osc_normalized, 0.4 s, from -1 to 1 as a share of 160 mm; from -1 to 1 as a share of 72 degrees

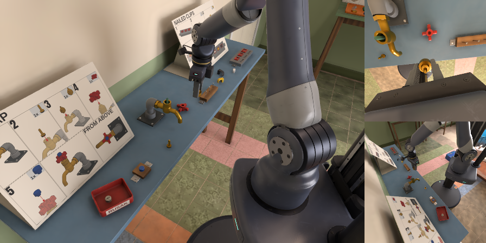R 256 -400 135, 1 0 -100, -36 -93 0, 30. Camera 352 394 686, -4 -75 -66, -100 1 6

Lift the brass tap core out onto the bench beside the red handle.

[-0.018, -0.015, -0.530, 0.004, 0.000, -0.108, 1.00]
